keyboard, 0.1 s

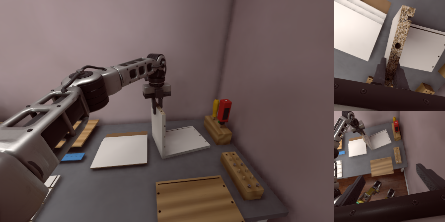R 262 -169 131, -9 83 56, 99 0 16, 110. L -43 286 571, -1 100 -1, 95 1 32, 15. Base. Head 31 27. Camera 1245, 0 45 89, 100 0 0

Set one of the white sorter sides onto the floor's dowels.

L> r10 s4 e1 x15
